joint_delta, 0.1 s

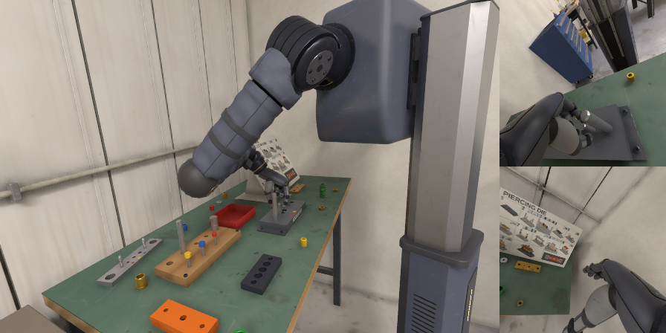R joints 37 126 -39 126 107 -42 15, 378 -448 1212, 0 0 -100, 100 0 0, 96, tips 15 -12 123, 21 106 124, 4 106 125, -13 107 122, -28 104 102. L joints 37 30 -63 103 81 -85 -76, 334 50 890, 0 0 -100, 72 70 0, 10, tips 15 -29 125, 16 -63 126, 7 -45 64, -10 -42 57, -22 -41 51. Torso joints 808. Base. Camera -240 598 1206, 78 -59 -21, -62 -78 -8

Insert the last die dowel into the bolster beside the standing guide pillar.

R500500500500500500500500 L518508514534521478532508t500505500i500492499m500501505r500501505l501501504 B500500500
